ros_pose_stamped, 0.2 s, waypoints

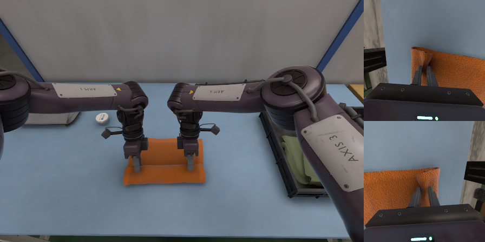R 449 -29 36, -45 -2 -90, -89 -4 45, 20. L 440 162 36, -45 -3 -89, 89 4 -45, 12. Base. Head 0 49. Camera 136 1 646, 66 0 -76, 0 -100 0
right_pose: {position: {x: 0.4486, y: -0.0292, z: 0.0365}, orientation: {x: 0.704, y: -0.672, z: -0.159, w: 0.165}}
right_gripper: {position: 0.0201}
left_pose: {position: {x: 0.4404, y: 0.1623, z: 0.0363}, orientation: {x: -0.672, y: -0.704, z: 0.169, w: 0.155}}
left_gripper: {position: 0.0121}
base: {forward: 0.0000, left: 0.0000, turn_left: 0.000}
head: {pan: 0.001, tilt: 0.851}

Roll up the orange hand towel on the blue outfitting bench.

right_pose: {position: {x: 0.4478, y: -0.0292, z: 0.0374}, orientation: {x: 0.705, y: -0.672, z: -0.157, w: 0.164}}
left_pose: {position: {x: 0.4403, y: 0.1622, z: 0.0363}, orientation: {x: -0.672, y: -0.704, z: 0.169, w: 0.155}}
left_gripper: {position: 0.0102}
base: {forward: 0.0001, left: 0.0001, turn_left: 0.000}
